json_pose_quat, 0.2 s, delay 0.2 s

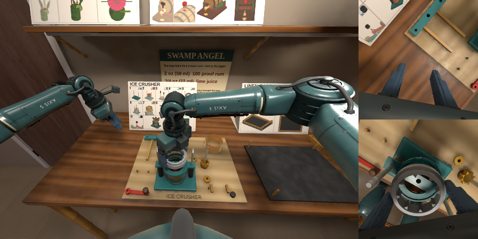R 406 23 166, -1 1 -100, 70 -71 -1, 89. L 562 287 184, 15 -30 -94, -89 -45 0, 44. Base. Camera 116 2 551, 80 2 -61, 2 -100 0
{"right": {"position": [0.406, 0.023, 0.166], "rotation": [0.005, -0.926, -0.378, 0.001], "gripper": 0.089}, "left": {"position": [0.562, 0.287, 0.184], "rotation": [0.091, 0.840, -0.515, 0.147], "gripper": 0.044}, "base": [0.000, 0.000, 0.000]}

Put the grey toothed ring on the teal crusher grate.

{"right": {"position": [0.406, 0.022, 0.144], "gripper": 0.079}}
